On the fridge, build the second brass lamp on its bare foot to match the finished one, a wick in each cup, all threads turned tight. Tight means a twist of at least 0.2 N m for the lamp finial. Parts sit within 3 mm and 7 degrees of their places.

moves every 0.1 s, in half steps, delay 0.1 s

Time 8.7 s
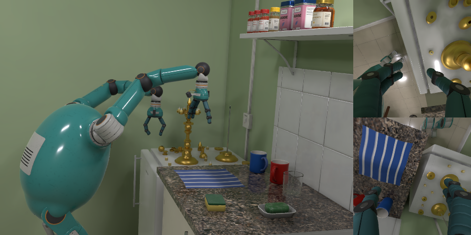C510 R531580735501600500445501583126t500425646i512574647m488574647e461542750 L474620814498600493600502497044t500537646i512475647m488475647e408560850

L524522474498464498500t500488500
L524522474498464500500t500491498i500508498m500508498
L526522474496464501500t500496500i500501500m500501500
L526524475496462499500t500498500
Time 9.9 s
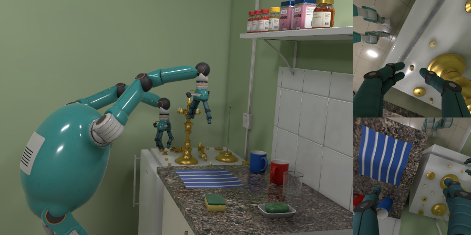C510 R531580735501600500445501583126t500425646i512574647m488574647e461542750 L491635796508599489568503574030t500524646i512477647m488477647e422563839

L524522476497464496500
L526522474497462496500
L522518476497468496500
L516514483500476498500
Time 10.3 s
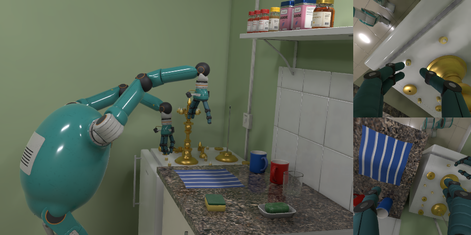C510 R531580735501600500445501583126t500425646i512574647m488574647e461542750 L496640791513599489546504589030t500524646i512477647m488477647e426564835

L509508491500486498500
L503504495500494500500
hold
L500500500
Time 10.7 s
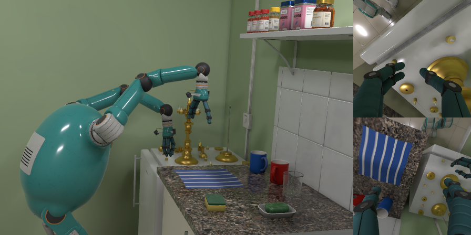C510 R531580735501600500445501583126t500425646i512574647m488574647e461542750 L497641789514599490540503592030t500524646i512477647m488477647e427565833

hold
L498500490500502502500
L494500473505506507500
L495502454508512513500
L497508442510516515500
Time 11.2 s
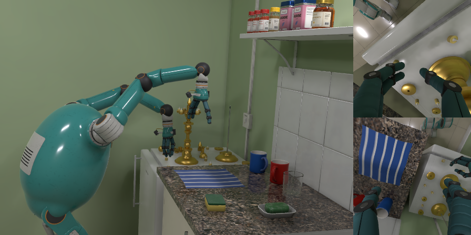C510 R531580735501600500445501583126t500425646i512574647m488574647e461542750 L496641785510599492543503590030t500524646i512477647m488477647e431565828

L500516447512516514500
L500522460510512511500
L498520476505508507500
hold
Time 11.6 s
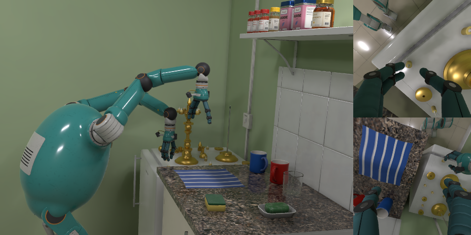C510 R531580735501600500445501583126t500425646i512574647m488574647e461542750 L496645775500600499552500586030t500524646i512477647m488477647e437568817

L500502500500500500500
hold
hold
L500514500
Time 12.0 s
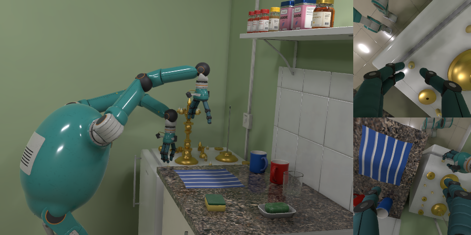C510 R531580735501600500445501583126t500425646i512574647m488574647e461542750 L496645775500600500552500585030t500524646i512477647m488477647e437568817

L502536500
L502540500
L502530500
L500516498
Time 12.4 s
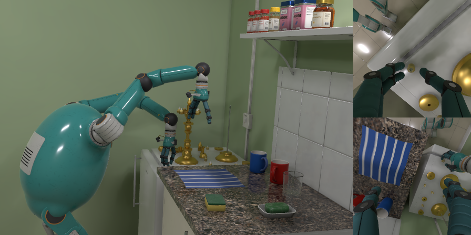C510 R531580735501600500445501583126t500425646i512574647m488574647e461542750 L496652775500600500552501585030t500524646i512477647m488477647e438572817

hold
L500500500
Lt500498500i500501500m500501500
Lt500494500i500505500m500505500
hold
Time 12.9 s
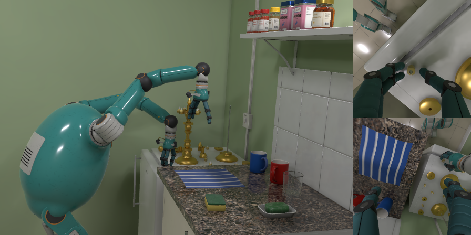C510 R531580735501600500445501583126t500425646i512574647m488574647e461542750 L496653775500600500552500585027t500522646i512478647m488478647e438572817

Lt500494500i500505500m500505500
Lt500494500i500505500m500505500
Lt500494500i500505500m500505500
Lt500494500i500505500m500505500
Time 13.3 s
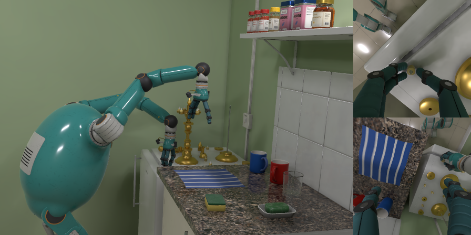C510 R531580735501600500445501583126t500425646i512574647m488574647e461542750 L496653775500600500552500585014t500515646i512484647m488484647e438572817

Lt500494500i500505500m500505500
Lt500499500i500505500m500501500
Lt500497499i500501500m500502500
Lt500494497i500503498m500504498
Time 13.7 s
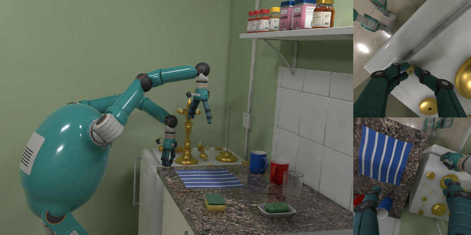C510 R531580735501600500445501583126t500425646i512574647m488574647e461542750 L496653775500600500552500585010t500513647i512487647m488485647e438572817

Lt500490495i500505497m500507497
Lt500492497i500504498m500506498
Lm500506498
Lt500494498i500504499
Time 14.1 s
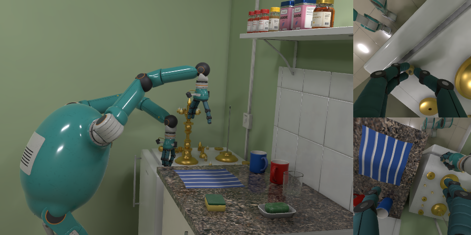C510 R531580735501600500445501583126t500425646i512574647m488574647e461542750 L496653775500600500552500585008t500512646i512487646m488485647e438572817

hold
hold
L500486500t500493497m500507497
L500474500i500505498
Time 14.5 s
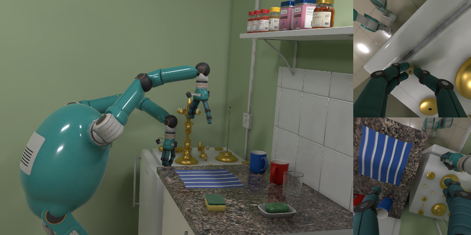C510 R531580735501600500445501583126t500425646i512574647m488574647e461542750 L496652775500600500552501585008t500512646i512487646m488485647e438571817

L500470500
L500474500
L500484500
Lt500492497
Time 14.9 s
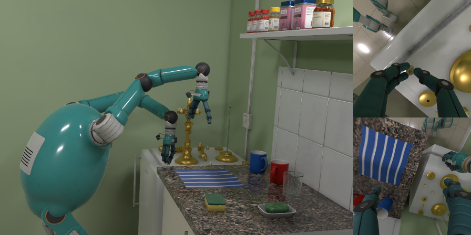C510 R531580735501600500445501583126t500425646i512574647m488574647e461542750 L496647775500600500552500585008t500512646i512487646m488486647e437569817

hold
Li500505498m500507498
R500498500 L500498500m500508497
R498484498e508514509 L500484500502500498500
R495462495502500498500e512512512 L500462502e491472495
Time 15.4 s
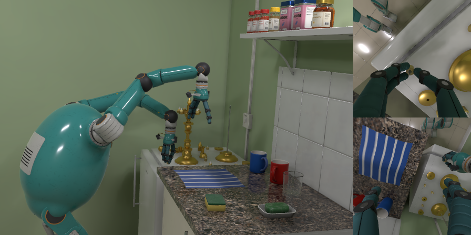C510 R530578735501600500445501583126t500425646i512574647m488574647e461543751 L496645775500600500552500585008t500511646i512487646m488486647e437568817

R495448497e513500506 L502446502502500498500e489464492
R498442498502500498500e514490498 L500444500e486462488
R500452498e515490492 L500452498e486468486
R502464500e514490488 L500462498e487476482
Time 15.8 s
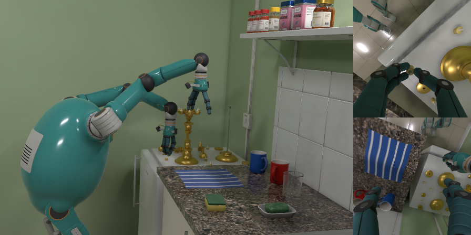C510 R529565734503600501445501583126t500425646i512574647m488574647e464541750 L496632775502600501552498585008t500511646i512487646m488486646e434559814

R505488503499500504500e510490484 L498486500498500502500e488488478
R507506505 L500506500498500502500e494504485
R507514503498500502500 L500514500498500502500
L498512500
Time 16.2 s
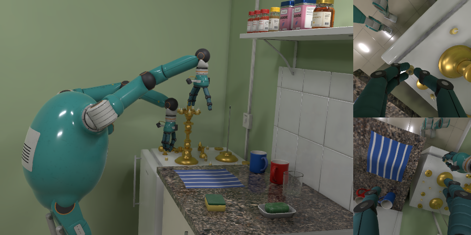C510 R531566735500600499445501583126t500425646i512574647m488574647e466541748 L496633774499600500552500585008t500511646i512487646m488486646e433559811

R500492500 L502492502
hold
hold
B500501496
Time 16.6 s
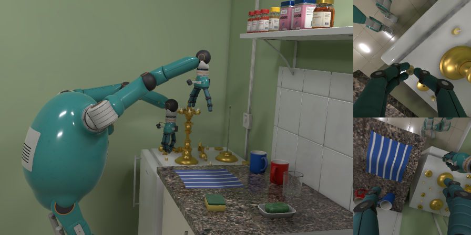C510 R531565735501600500445501583126t500425646i512574647m488574647e466541748 L496632775500600500552500585008t500511646i512487646m488486646e432559811

B501502488
B503504479
B504506471
B505508464
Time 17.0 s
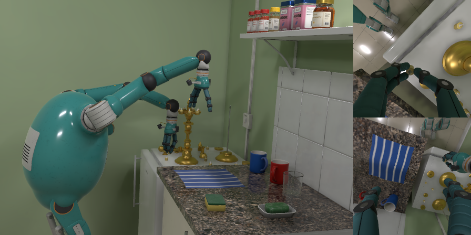C510 R531565728501600500450501586126t500425646i512574647m488574647e466541745 L498632770500600500557500582008t500511646i512487646m488486646e437559810

B506509456
B507511449
B507512443
B508513437
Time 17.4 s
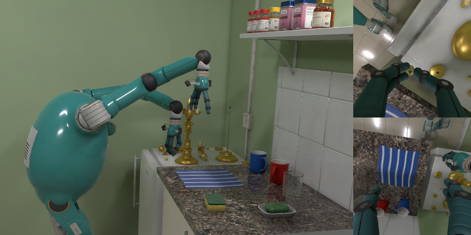C510 R529565711501600500463501593126t500425646i512574647m488574647e468541737 L503632757500600500569500572008t500511646i512487646m488486646e449559806

B509513432
B510514427
B511515424
B511516422
